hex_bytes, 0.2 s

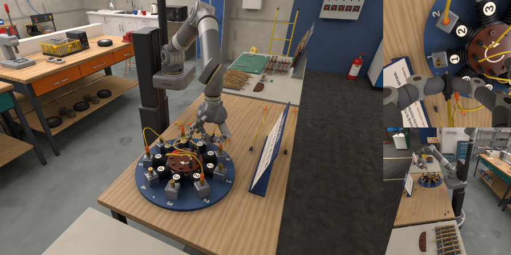R 81 554 736, 4 100 -1, -80 4 60, 8, tips 0 -16 158, 30 95 176, 0 15 161, -30 94 176. Base. Camera 1644, 0 56 83, 100 0 0

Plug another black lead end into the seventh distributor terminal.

8E59CF7837E27687EDFFF8008008008008008008008008008008008008008007FE
